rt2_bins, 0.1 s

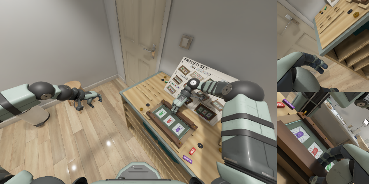R 465 -249 912, -9 8 -99, -60 79 12, 25, tips 12 20 104, 20 57 105, 6 57 105, -9 36 47. L 481 266 972, -1 0 -100, -82 57 1, 43, tips 12 -11 105, 20 -67 106, 5 -67 105, -9 -34 55. Base. Head 0 47. Camera 136 0 1449, 68 0 -73, 0 -100 0

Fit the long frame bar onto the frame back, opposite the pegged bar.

0 128 127 128 128 128 128 224 128 128 128 128 128 128 128 128 128 128 128 128 128 128 128 128 128 128 119 128 128 128 128 128 128 128 128 128 128 128 128 128 128 128 128 128
